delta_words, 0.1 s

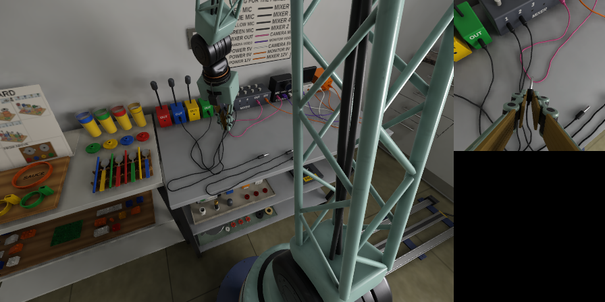R -3 501 616, 12 98 18, 93 -5 -36, 12. Base. Head -22 47. Camera 607, 0 74 68, 100 0 0

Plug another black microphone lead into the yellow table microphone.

R left 32 down 1 away 17 tipaway 1 ccw 10 tipleft 1 close 12 B500500500
